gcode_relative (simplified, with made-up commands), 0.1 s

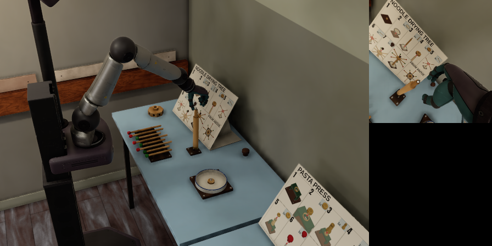R 595 129 1045, 5 -1 -100, 93 38 4, 42, tips 15 18 124, 23 75 125, 7 76 125, -10 40 66, -22 39 59. Base. Camera 14 -1545 2115, 24 80 -55, 96 -30 0

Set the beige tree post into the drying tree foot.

G91 G1 X0.2 Y3.8 Z-4.4 A-0.1 B0.5 C0.4 S42.4
